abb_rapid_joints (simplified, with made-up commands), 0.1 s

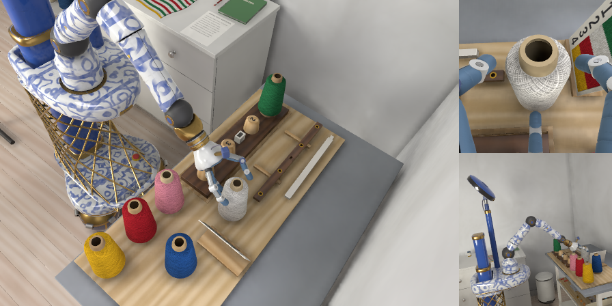R joints 1 38 1 98 -3 -6 122, 744 -6 931, 78 0 -63, -32 -86 -39, 103, tips 0 -59 147, 51 30 147, -52 30 146. Torso joints 488. Base. Camera 1001 -424 1794, -32 48 -82, 76 65 8
MoveAbsJ [1.3,37.6,0.7,97.5,-2.7,-6.1,122.1], v10, fine, tool0;
g_MoveTo 102.9;
Set_thumb [0.0,-59.3,146.5];
Set_index [51.4,30.0,146.9];
Set_middle [-51.5,29.6,146.5];
Set_torso [488.0];
Set_base [0.0,0.0,0.0];

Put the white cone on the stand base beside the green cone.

g_MoveTo 97.9;
Set_thumb [0.0,-51.4,146.5];
Set_index [44.6,26.0,146.8];
Set_middle [-49.2,28.2,146.5];
Set_base [-0.1,0.0,0.0];
